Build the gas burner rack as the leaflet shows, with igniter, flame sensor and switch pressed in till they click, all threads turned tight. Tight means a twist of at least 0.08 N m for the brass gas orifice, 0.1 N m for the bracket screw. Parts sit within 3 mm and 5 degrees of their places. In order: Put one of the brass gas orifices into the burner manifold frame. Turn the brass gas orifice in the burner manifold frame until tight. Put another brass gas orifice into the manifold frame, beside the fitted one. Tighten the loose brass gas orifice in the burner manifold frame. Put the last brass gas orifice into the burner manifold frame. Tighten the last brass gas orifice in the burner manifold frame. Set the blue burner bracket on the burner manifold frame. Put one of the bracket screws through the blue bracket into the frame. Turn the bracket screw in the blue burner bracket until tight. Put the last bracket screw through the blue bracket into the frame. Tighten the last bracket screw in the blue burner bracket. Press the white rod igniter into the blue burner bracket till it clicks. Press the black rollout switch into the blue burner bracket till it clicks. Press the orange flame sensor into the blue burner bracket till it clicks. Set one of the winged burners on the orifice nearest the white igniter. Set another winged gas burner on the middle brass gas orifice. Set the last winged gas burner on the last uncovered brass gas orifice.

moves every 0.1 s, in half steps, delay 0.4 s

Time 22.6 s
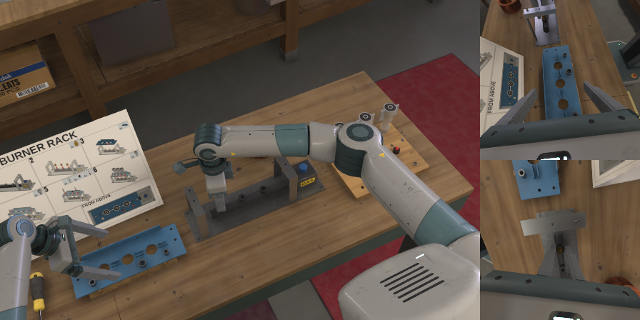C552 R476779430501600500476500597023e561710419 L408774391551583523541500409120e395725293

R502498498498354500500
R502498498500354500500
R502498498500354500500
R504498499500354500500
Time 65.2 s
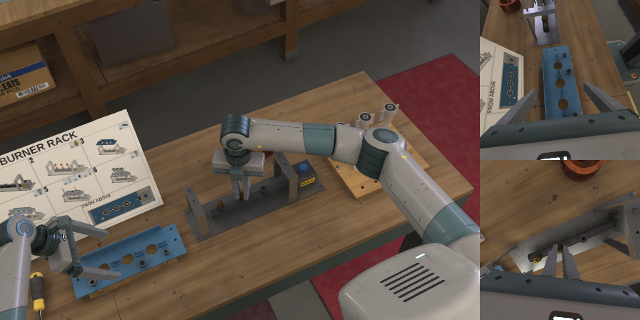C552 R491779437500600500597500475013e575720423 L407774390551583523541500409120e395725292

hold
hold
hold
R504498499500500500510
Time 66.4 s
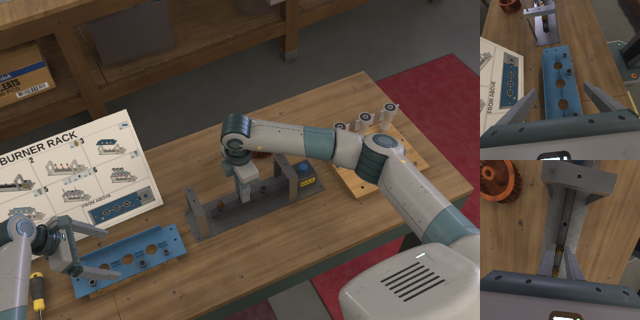C552 R492780437500600500546500411023e575723422 L408774391551583523541500409120e395725293

R504498499500352500500
R502498500498350500500
R504498499500350500500
R502498500500350500500
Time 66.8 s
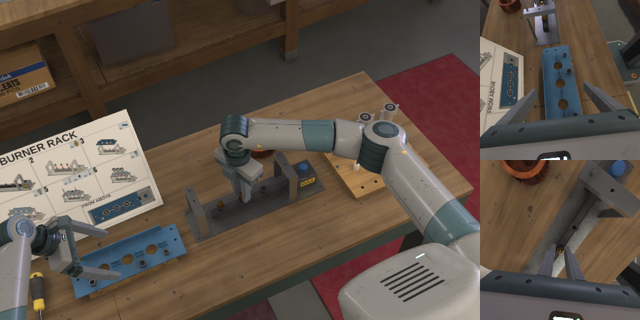C552 R491780437500600500581500442023e576715424 L407774390551583523541500409120e395725292

R502498498500350500500
R502498498500350500500
R502498498500348500500
R504498499500348500500
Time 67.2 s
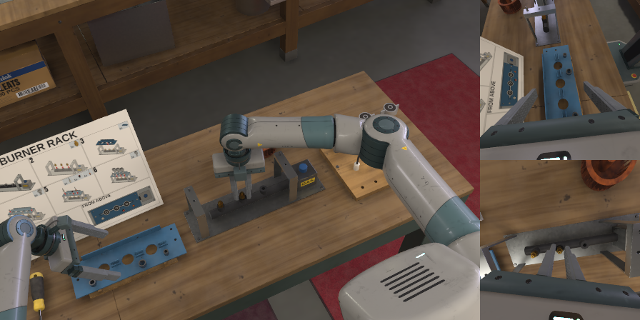C552 R491780437500600500598500522023e576711425 L407774390551583523541500409120e395725292

R504498499500348500500
R504498499498350500500
R502498498498360500500
R502498500500402500500
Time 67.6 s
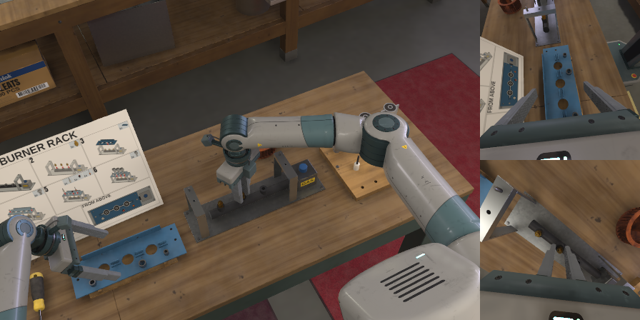C552 R491780437500600500548499588023e576709425 L407774390551583523541500409120e395725292

R502498498500446500477
hold
hold
hold
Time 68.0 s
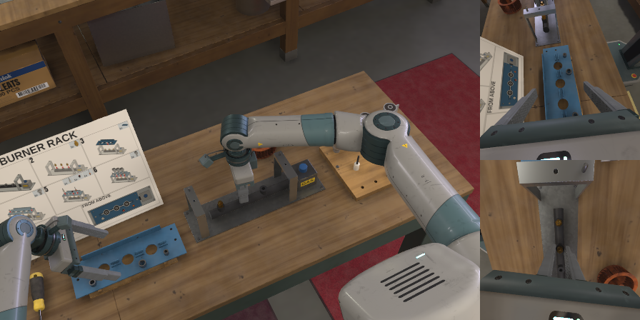C552 R491780437500600500468500595023e576708425 L408774390551583523541500409120e395725292

R502498500500512500500
R502498500500552500500
R502498500500598500500
R502498500500630500500
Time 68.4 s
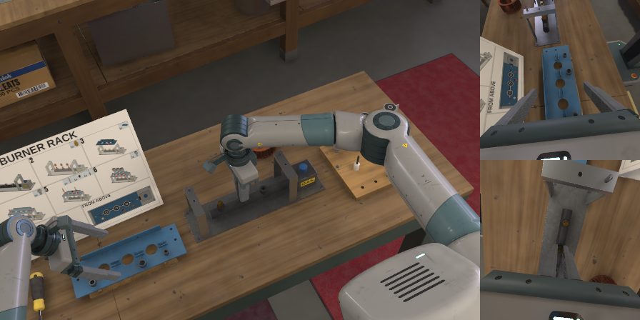C552 R491780437500600500454500589013e576708425 L407774390551583523541500409120e395725292

R502498500500644502500
R502498500500650502500
R502498500500652502500
R502498500500652500500
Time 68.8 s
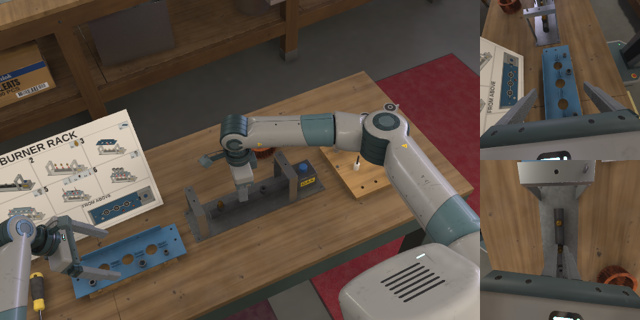C552 R491780437501600500485500599013e576708425 L408774390551583523541500409120e395725292

R502498500502650500500
R502498500502650500500
R502498500502650500500
R504498501500652502500
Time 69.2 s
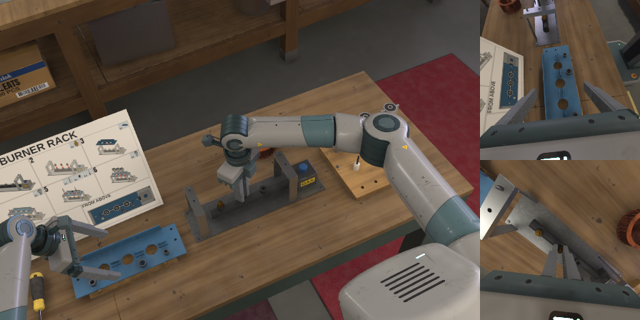C552 R491780436500600500564500577013e576709425 L407774390551583523541500409120e395725292

R504498501502652500500
R504498501502652500500
R504498501502650500500
R504498501500630500500
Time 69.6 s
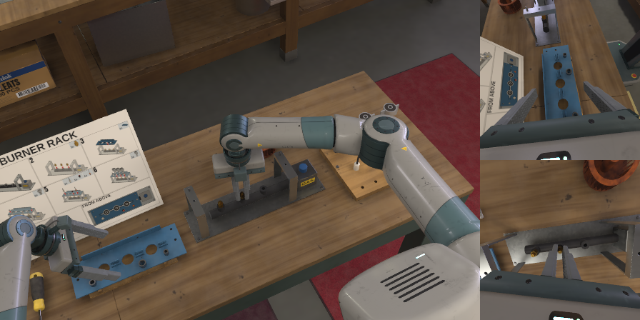C552 R491780436500600500600500503013e576711425 L407774390551583523541500409120e395725292

R504498499500586500500
hold
R504498499
hold
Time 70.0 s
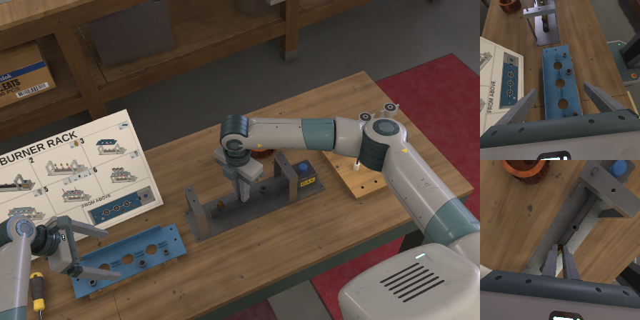C552 R491780436500600500568500427013e576713424 L407774390551583523541500409120e395725292

hold
R504498499500502500514
hold
hold
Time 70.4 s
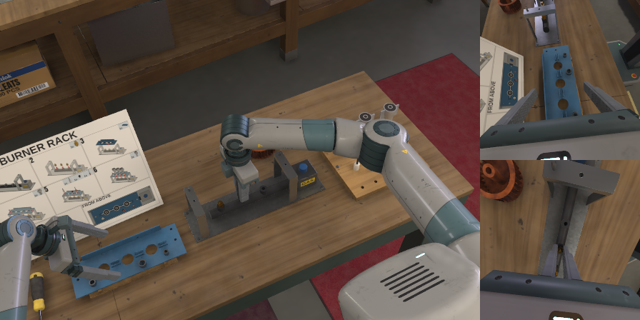C552 R491780437500600500547500412014e576714424 L408774390551583523541500409120e395725292

hold
hold
hold
R502470498500486500500
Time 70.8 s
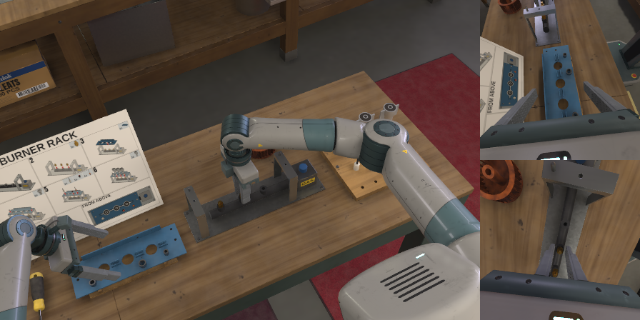C552 R491780437500600500546500411028e576714424 L408774390551583523541500409120e395725292

R504440499500470500500
R510400500500446500500
R525380502500428500500
R566388510500412500500
R612418518500402500500
R650454526500402500500
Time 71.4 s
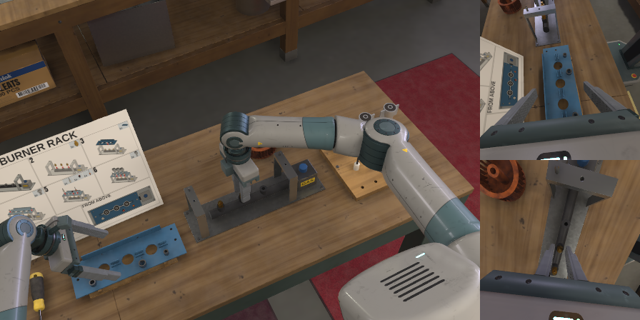C552 R491776437500600500551500414028e576712424 L407774391551583523541500409120e395725292

R669480529500404500500
R675492528500406500500
R675500528500408498503
R675506528500408498500
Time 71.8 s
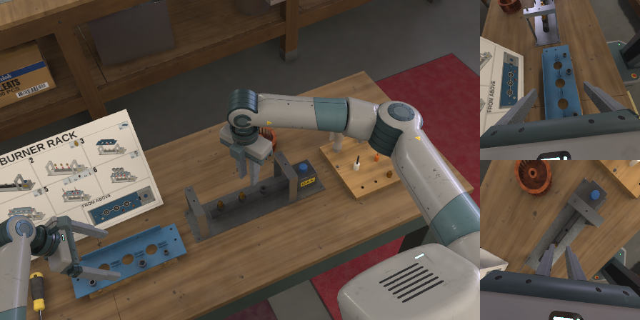C552 R499759438500600500584500445028e584702427 L407774390551583523541500409120e395725292

R675512530498408498500
R677516530498408498500e653504469
R675520530498408498500e649506460
R675524528500408498500e642504453
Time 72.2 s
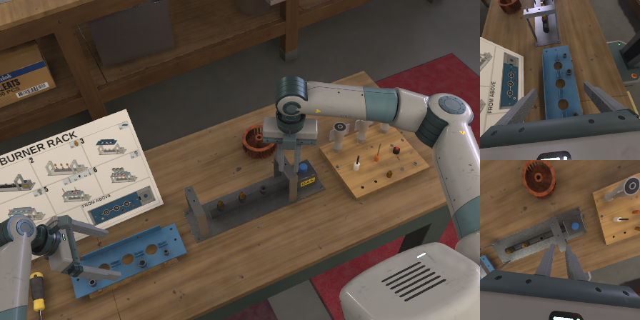C552 R527757443499600501600501497031e611701430 L408774391551583523541500409120e395725292

R673526529500408500500
R673530529500408500500
R665534528500408500500
R640552524500410498500
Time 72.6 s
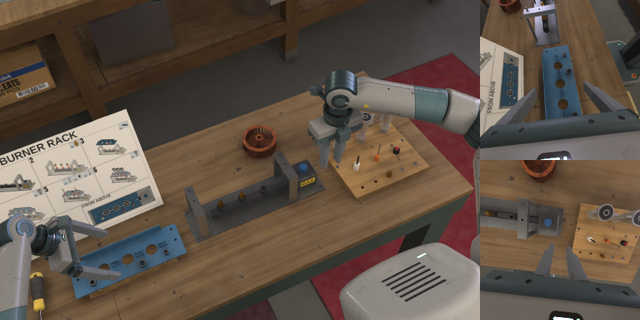C552 R555759449500600500588500547031e637702425 L408774390551583523541500409120e395725292

R608568517502416498500
R566572510502432498500
R535560504500452500500
R512536502500472500500
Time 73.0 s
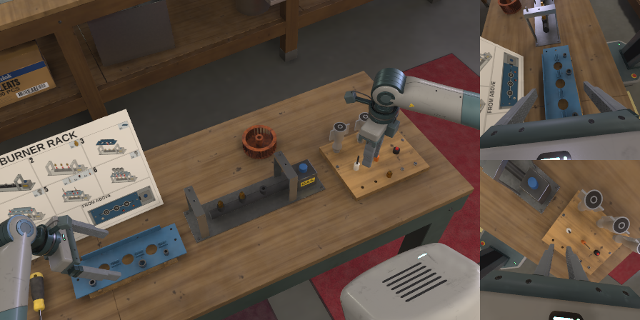C552 R583764453499600500553500585031e660704415 L408774390551583523541500409120e395725292

R504518499
hold
hold
hold
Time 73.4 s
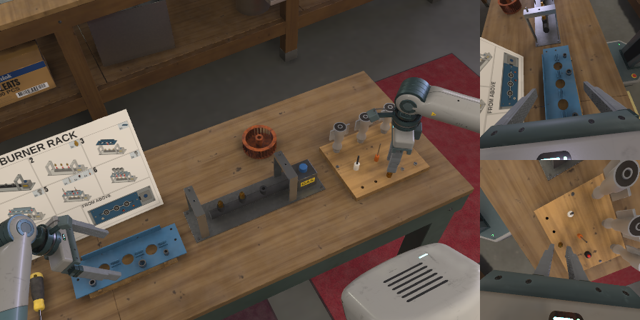C552 R597775456500600500515500599031e669707409 L408774391551583523541500409120e395725293

hold
hold
R500498498
R498498498
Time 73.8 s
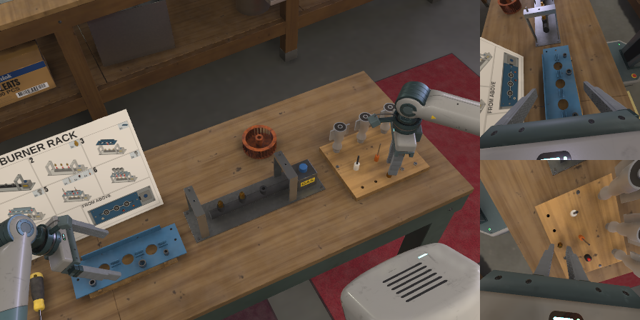C552 R598778456500600500510500600031e669708409 L408774391551583523541500409120e395725293

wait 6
R502518498
R502538500
R504550497
R502546500
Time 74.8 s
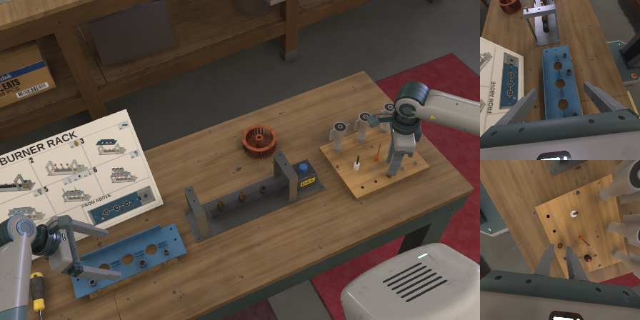C552 R597778456500600500510500600031e668708409 L408774391551583523541500409120e395725293

R502530500
hold
hold
hold
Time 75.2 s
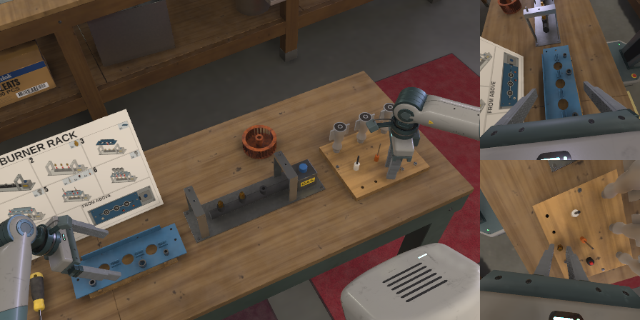C552 R597783456500600500510500600031e668710409 L408774391551583523541500409120e395725293

R502498498500500500469
hold
hold
hold
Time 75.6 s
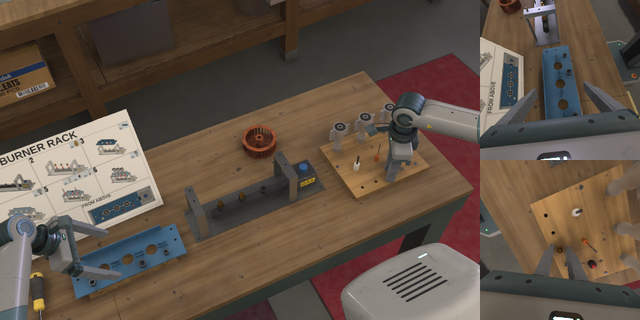C552 R597786456500600500510500600031e668711409 L408774391551583523541500409120e395725293

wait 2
R500474498502486500500e497486505
R498448498502468500500e499476504
R483418495500444500500e488470512
R464404490500424500500e477466520
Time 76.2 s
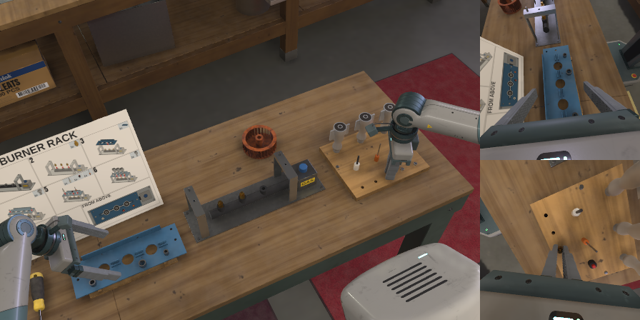C552 R598786456500600500510500600013e668711409 L408774391551583523541500409120e395725293

R424410484500410500500
R391422477500402500500
R366436471500400498500
R355444469500398498500
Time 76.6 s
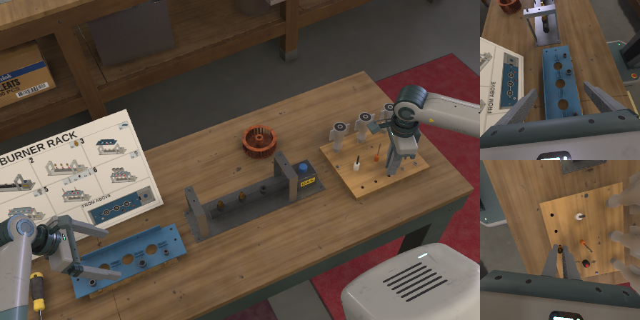C552 R596778456500600500490500599013e668708409 L408774391551583523541500409120e395725293

R351450469500400500500
R349452468498400500500
R347456470498400500500
R346460472500400500500e357476541
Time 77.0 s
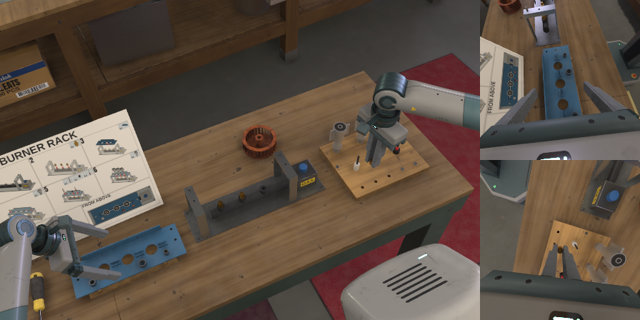C552 R579766453500600500439500579013e659704416 L408774391551583523541500409120e395725293

R346468476500400502500
R345474479500398502500
R343482483500398502500
R344490485502398502500
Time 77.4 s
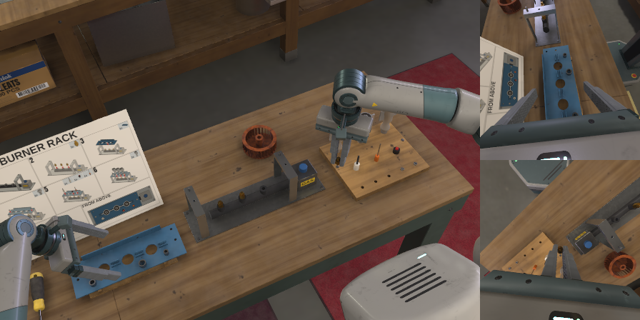C552 R554758448501600499406501534013e638701425 L408774390551583523541500409120e395725293

R354508489502398502500
R373528490502398502500
R410554492500406502500
R447572496500418502500
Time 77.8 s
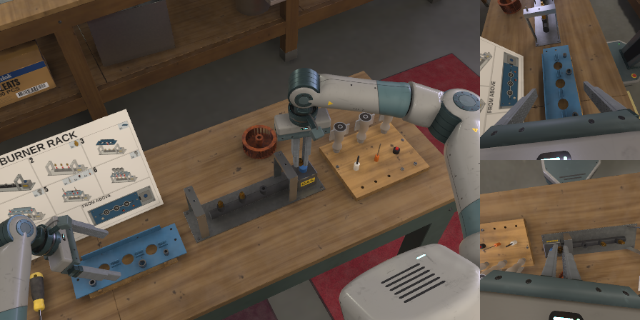C552 R528754445501600499403500477013e614698429 L408774390551583523541500409120e395725292

R480572499500438502500
R496558499500456502500
R502534500502474502500
hold
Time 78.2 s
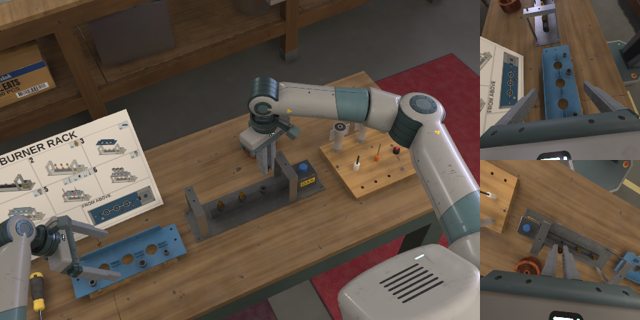C552 R508759443501600500430500429013e592699429 L407774390551583523541500409120e395725292

hold
R504500499500500500500
hold
hold
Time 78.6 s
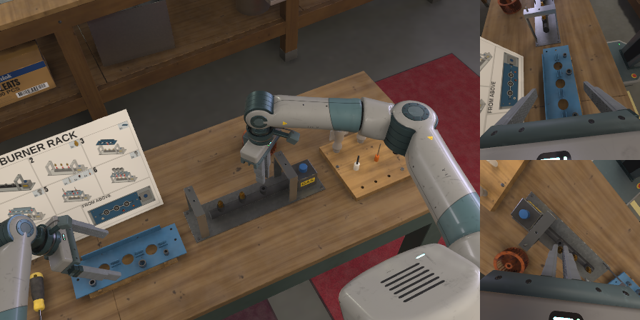C552 R506769443500600500450500414013e590705428 L408774391551583523541500409120e395725292

hold
hold
R504496499
hold
hold
R504498499
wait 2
R504514497500494500500
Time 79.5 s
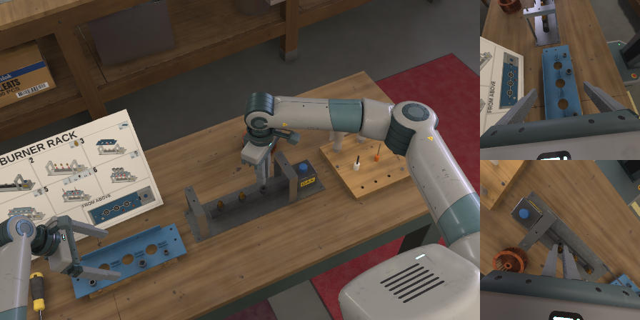C552 R506769443500600500450500413013e590705428 L407774390551583523541500409120e395725292

R504530497500490500500
R504540497500488500500
R502536500500490500500
R502528500
R502522500
R502518498
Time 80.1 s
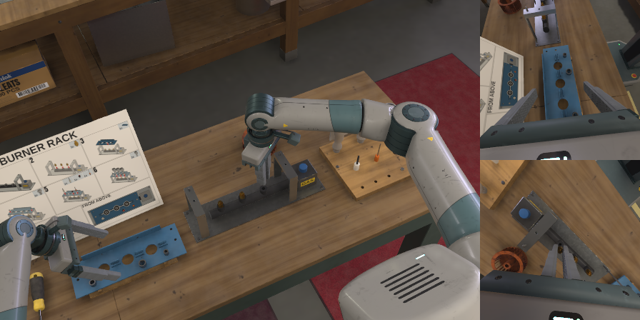C552 R506771443500600500452500412013e590706428 L407774390551583523541500409120e395725292

R502514498
R502510498
hold
hold
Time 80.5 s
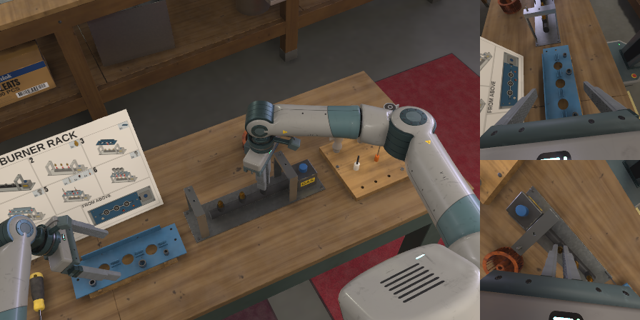C552 R506777443500600500456500410013e590709428 L407774390551583523541500409120e395725292

R502500500500546502500
R502500500500592502500
R502500500500630502500
R502500500500642500500
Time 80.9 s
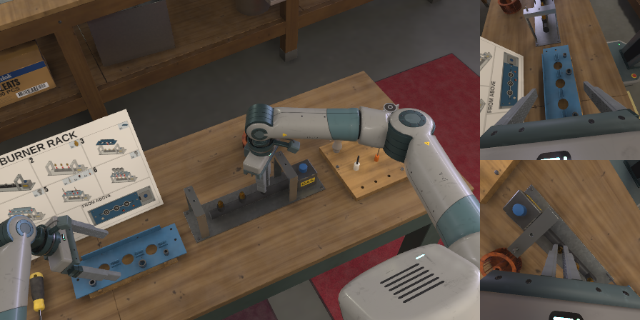C552 R506779443501600500456500410013e590710428 L407774390551583523541500409120e395725292

R504500499500646500500
R504500501500648500500
R504500501502648500500
R504500501502648500500
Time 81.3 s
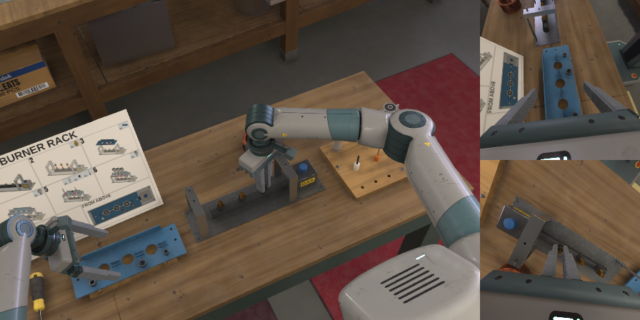C552 R506779443500600500426500433013e590711428 L407774390551583523541500409120e395725292

R504500501502648500500
R504500501500648500500
R504500501500648500500
R504500501502648500500
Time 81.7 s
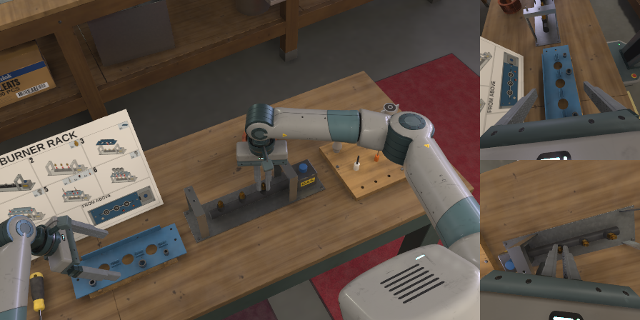C552 R506779443500600499400500509013e590713428 L407774390551583523541500409120e395725292

R504500499502648500500
R506500499502648500500
R506500499500648500500
R506500499500648500500
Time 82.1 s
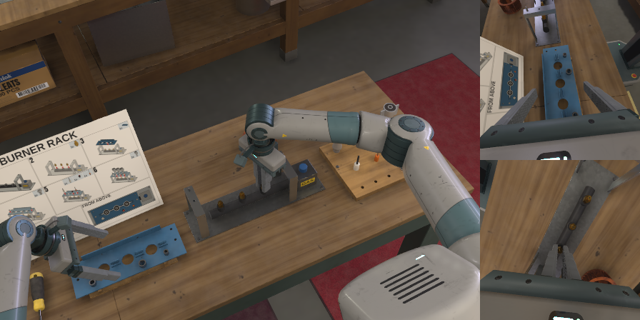C552 R506779443500600499440500580013e590715427 L407774390551583523541500409120e395725292

R506500499500648500500
R506500499500648500500
R506500499500648500500
R506500499500648500500
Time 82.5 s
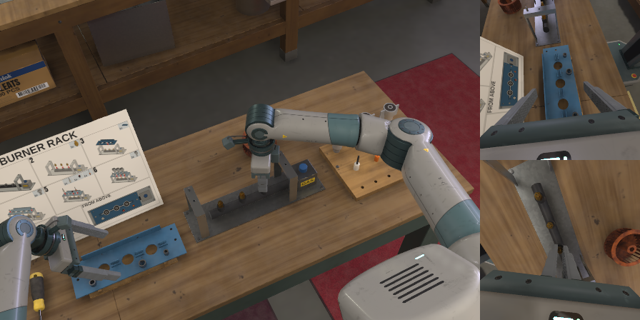C552 R506779443500600500518500598013e590717427 L407774390551583523541500409120e395725292

R506500497500648500500
R504500497500648500500e488530490
R504500497500648500500
R504500497500646500500
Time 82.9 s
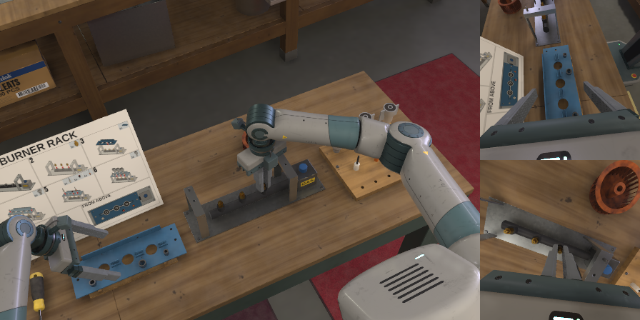C552 R506779444500600500585500553013e590720426 L407774390551583523541500409120e395725292

R504500497500646500500
R504500497500640500500
R504500499500602500500
hold
